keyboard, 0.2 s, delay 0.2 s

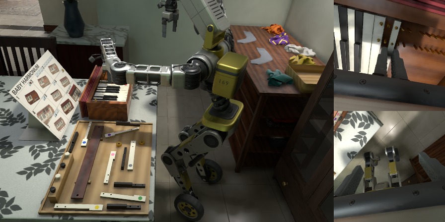R 43 490 1413, 0 100 0, 50 0 87, 110. L -282 710 1204, 0 100 0, -1 0 100, 9. Base. Camera 824, 3 60 80, 100 -6 0

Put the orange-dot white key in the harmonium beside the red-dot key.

L> z15
